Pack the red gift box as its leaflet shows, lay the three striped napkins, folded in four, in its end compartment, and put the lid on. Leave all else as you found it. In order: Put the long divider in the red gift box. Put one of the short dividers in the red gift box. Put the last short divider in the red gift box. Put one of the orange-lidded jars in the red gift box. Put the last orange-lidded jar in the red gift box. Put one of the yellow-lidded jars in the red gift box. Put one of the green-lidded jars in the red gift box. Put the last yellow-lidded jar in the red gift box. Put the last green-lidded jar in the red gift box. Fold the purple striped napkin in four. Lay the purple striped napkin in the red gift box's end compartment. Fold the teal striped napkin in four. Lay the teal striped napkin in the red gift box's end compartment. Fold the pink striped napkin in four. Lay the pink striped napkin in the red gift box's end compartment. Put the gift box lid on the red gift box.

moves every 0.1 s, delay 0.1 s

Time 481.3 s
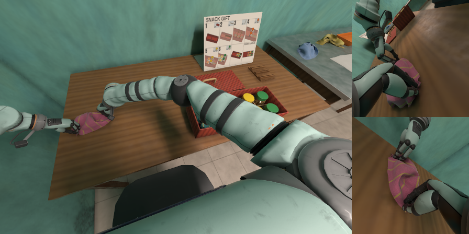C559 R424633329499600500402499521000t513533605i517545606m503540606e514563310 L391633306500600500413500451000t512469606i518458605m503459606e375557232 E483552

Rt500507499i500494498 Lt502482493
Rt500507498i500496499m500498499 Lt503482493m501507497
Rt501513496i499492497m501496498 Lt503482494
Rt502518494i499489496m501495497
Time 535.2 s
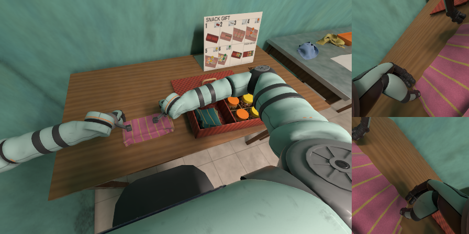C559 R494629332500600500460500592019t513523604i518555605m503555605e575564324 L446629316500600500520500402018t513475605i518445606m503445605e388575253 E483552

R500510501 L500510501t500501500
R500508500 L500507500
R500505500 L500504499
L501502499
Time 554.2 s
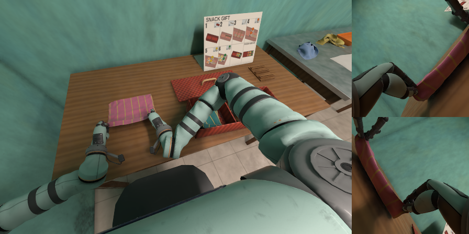C559 R482620323478570568454431556000t512533605i517544606m503542606e552571323 L434621308478568570510573432000t511468605i514458605m503459605e387593217 E483552

hold
R501499497500499499500 L501499497499500500500
R501500494500499498500e502504499 L501500494
R501500492500498498500e503507498 L500500492499499500500
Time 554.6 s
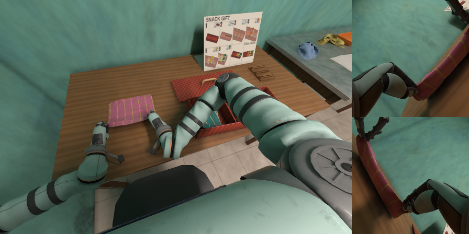C559 R482620323478570568452432555000t512533605i517544606m503542606e552571323 L433621307478568570510572432000t511468605i514458605m503459605e386593217 E483552

R501500491500497497500e503505499 L500500491
R500500491500497497500e501504498 L501500491499500500500
R500501491500497497500e501504498 L501501490
R501501491500497497500e501504498 L500501491499500500500
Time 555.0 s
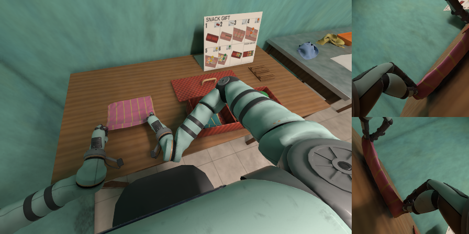C559 R481621319479571567447434553000t512533605i517544606m503542606e553573322 L433622303478570568511571431000t511468605i514458605m503459605e386592214 E483552

R501500492500498498500e501504499 L500500492499500500500
R500499494500498498500e500502499 L501500494499500500500
R500499495e499501500 L501500495
R501499497
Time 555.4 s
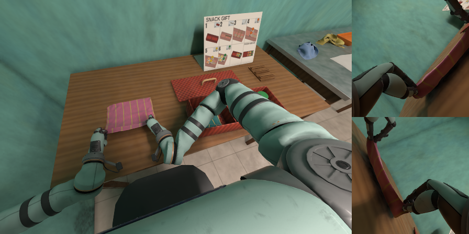C559 R481622316479572566443436551000t512533605i517544606m503542606e554575322 L433622300478571567511570430000t511468605i514458605m503459605e386591212 E483552

hold
R501499499
hold
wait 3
R502499500 L502499500
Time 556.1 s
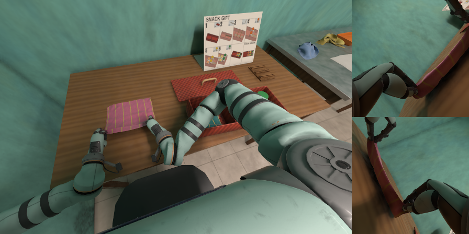C559 R481622315479572566443436551000t512533605i517544606m503542606e554576322 L433622300478571567511570430000t511468605i514458605m503459605e385591212 E483552

hold
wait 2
Rt502515495i500491497m501497498 Lt503486495i502509497m500502498
Rt501501498i501503500m500508500 Lt503499498i503498500m500491500
Rt500486499i501517500m500516500 Lt502514500i503482501m500479501
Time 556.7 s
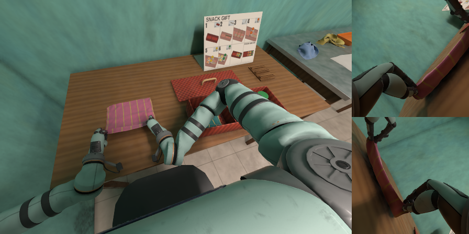C559 R482622315479572566443436551000t512533605i517544606m503542606e554576322 L433622300478571567511570430000t511468605i515458605m503459605e386592212 E483552

Rt500480499i500522499m500519500 Lt501519500i501478501m500477501
Rt500481500m500515500 Lt500518500i501479499m500484500
Rm500510500 Li500489498
Rt500496500 Lt500504500i500496499
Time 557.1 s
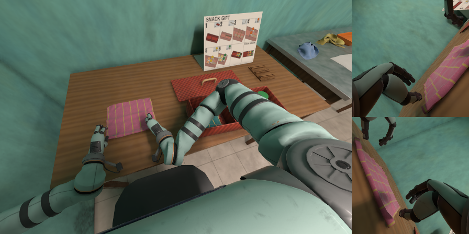C559 R482622315479572566443436551031t513517605i518562606m503560606e554576322 L433622300478571567511570430033t512483605i518439606m503437606e386592212 E483552

hold
hold
hold
hold
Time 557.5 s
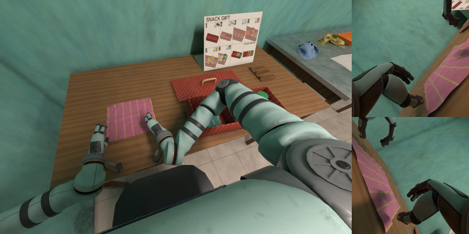C559 R482622315479572566443436551040t513513605i518566605m503565606e554576322 L433622300478571567511570430041t512488605i518435605m503435605e386592212 E483552

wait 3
R501498499 L501497498499500499500
R502496498499500500500 L501496496498500499500
R503495496497501500500 L501495495498500500500
R503494495497502500500 L501493495497500499500
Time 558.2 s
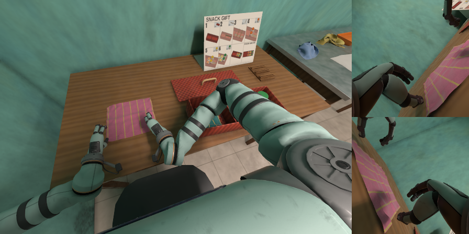C559 R482621315479573565443437553040t513513605i518566605m503565606e554575322 L433622299479572566512569428041t512488605i518435605m503435605e385591211 E483552

R503494495496502501500 L501493495496500499500
R503494496495502501500 L501493495496500499500
R503493496495503500500 L501493496495500498500
R503493497494503500500 L501493497494500498500
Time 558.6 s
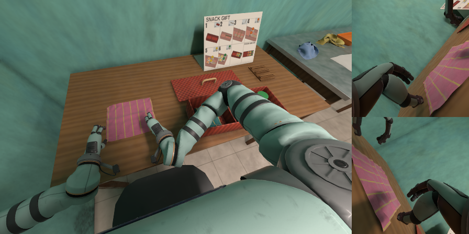C559 R483619313481577561445440559040t513513605i518566605m503565606e556577321 L434620297481577561513564424041t512488605i518435605m503435605e384589211 E483552

R502493498493503500500 L501493498493500498500e500499499
R502494499492503500500 L501493499492500498500e506509490
R502494499492503500500 L502494499494500498500e515520481
R502494499493503500500 L501496499497500499500e522527476
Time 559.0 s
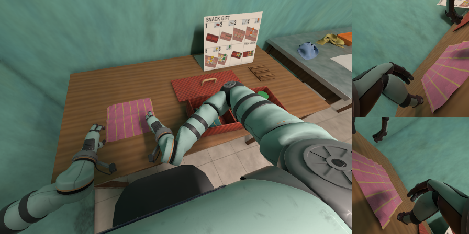C559 R484617312484584552448448568040t513513605i518566605m503565606e558577321 L434618296484584552515554417041t512488605i518435605m503434605e385590209 E483552

R502495498495503500500 L499497499e520523479
Le510511490
R500498500499500500500
hold
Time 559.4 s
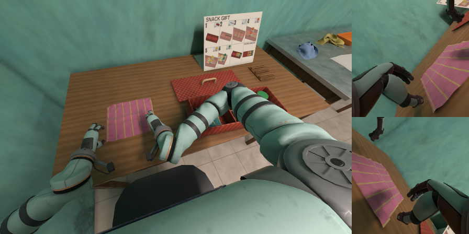C559 R484616312486587547450453573040t513513605i518566605m503565606e559578321 L433617296484585551516553416041t512488605i518435605m503434605e392598201 E483552

hold
R501499501499500500500t500498500i500502501m500502500 L501499501498500500500t500501500i500498500m500498500
R500499503497501500500 L500499503497500499500
R498499505496502499500i500501500e498491503 L499499505496500499500
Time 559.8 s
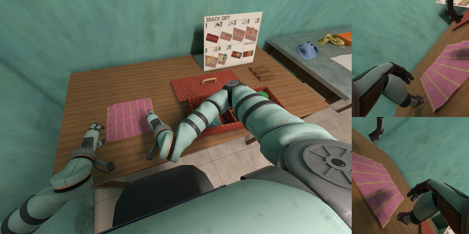C559 R484616313486588546450454574042t513512605i518567606m503566606e559577322 L433617297484586549516551416042t512488605i518434605m503434606e392598202 E483552

R498499506496501499500e498490504 L499499506495500499500
R498499507495501499500e500490504 L499499507494500498500
R498500507494502499500e500491504 L499499508493500498500
R497500508493502499500e500489504 L499498509493500498500
